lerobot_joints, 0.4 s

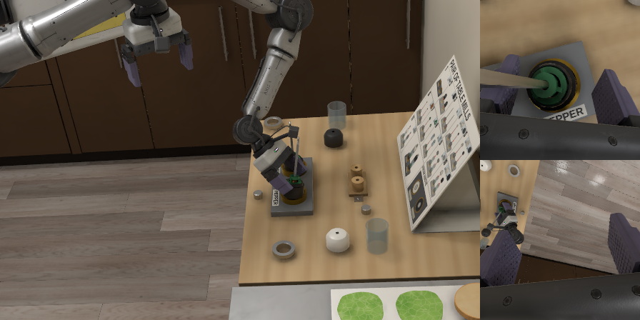R joints 94 8 -73 82 -88 108 -105, 524 34 1463, 0 0 -100, 0 -100 0, 94. L joints 13 57 -81 102 -20 -68 -53, 306 395 919, 58 39 -71, 57 -82 2, 78. Torso joints 638. Base. Camera 1762 -337 2127, -76 31 -57, 44 89 -11
{"right_j1.pos": 94.2, "right_j2.pos": 7.8, "right_j3.pos": -72.6, "right_j4.pos": 81.7, "right_j5.pos": -88.3, "right_j6.pos": 108.4, "right_j7.pos": -105.2, "right_grip.pos": 100, "left_j1.pos": 13.1, "left_j2.pos": 57.2, "left_j3.pos": -80.6, "left_j4.pos": 101.7, "left_j5.pos": -20.3, "left_j6.pos": -67.9, "left_j7.pos": -53.0, "left_grip.pos": 83, "t1.pos": 637.6, "forward.pos": 0.0, "left.pos": 0.0, "turn_left.pos": 0.0}

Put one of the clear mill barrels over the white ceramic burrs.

{"right_j1.pos": 94.2, "right_j2.pos": 7.9, "right_j3.pos": -72.6, "right_j4.pos": 81.8, "right_j5.pos": -88.3, "right_j6.pos": 108.4, "right_j7.pos": -105.2, "right_grip.pos": 100, "left_j1.pos": 12.0, "left_j2.pos": 58.7, "left_j3.pos": -80.6, "left_j4.pos": 106.6, "left_j5.pos": -20.4, "left_j6.pos": -71.4, "left_j7.pos": -53.3, "left_grip.pos": 83, "t1.pos": 637.7, "forward.pos": 0.1, "left.pos": 0.0, "turn_left.pos": 0.0}
